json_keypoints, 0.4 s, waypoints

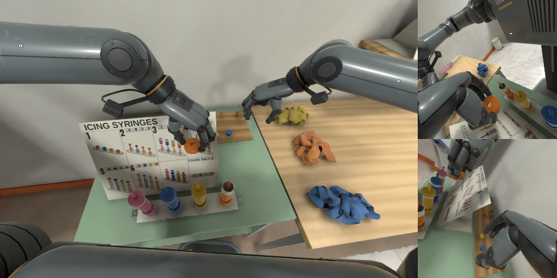R 498 -138 254, 0 0 -100, 33 94 0, 48, tips 17 14 124, 26 79 125, 6 79 124, -13 40 66. L 362 59 283, 0 1 -100, 20 98 1, 35, tips 17 -21 123, 26 -72 125, 6 -71 124, -13 -42 57. Base. Camera 125 4 605, 62 3 -79, 5 -100 0
{"right": {"points": [498.1, -137.9, 373.8, 486.4, -169.9, 253.7, 509.2, -105.4, 253.8], "thumb": [17.1, 14.0, 123.8], "index": [26.5, 79.2, 125.1], "middle": [5.6, 78.7, 124.5], "ring": [-13.1, 40.1, 66.3]}, "left": {"points": [361.1, 58.6, 403.2, 367.1, 86.2, 283.4, 356.0, 32.7, 283.0], "thumb": [16.6, -20.7, 123.4], "index": [25.8, -72.3, 124.8], "middle": [5.6, -71.4, 124.5], "ring": [-13.5, -41.8, 56.7]}, "base": [0.0, 0.0, 0.000]}

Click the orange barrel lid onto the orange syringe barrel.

{"right": {"points": [498.7, -138.1, 373.7, 487.0, -169.9, 253.6, 509.7, -105.6, 253.7], "thumb": [17.2, 14.4, 123.8], "index": [26.3, 79.2, 125.1], "middle": [5.6, 79.0, 124.5], "ring": [-13.3, 39.9, 66.2]}, "left": {"points": [307.6, -35.1, 355.4, 320.0, -18.8, 235.5, 296.7, -51.3, 235.3], "thumb": [18.7, -39.7, 119.4], "index": [25.0, -61.7, 122.8], "middle": [5.6, -62.0, 122.1], "ring": [-13.3, -41.0, 57.4]}}
